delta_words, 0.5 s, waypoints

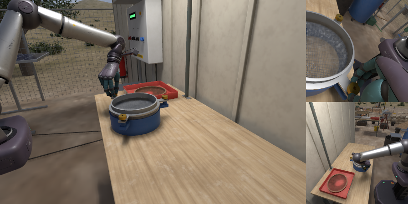R -189 258 742, 1 100 0, -31 0 -95, 18, tips 15 30 124, 24 64 125, 6 63 125, -11 43 56, -22 42 51. Base. Camera 1162, -2 39 92, 100 4 0

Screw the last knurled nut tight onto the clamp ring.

R up 1 ccw 31 open 17t500491500i500507500m500511500r500498506l500499503 B500499500
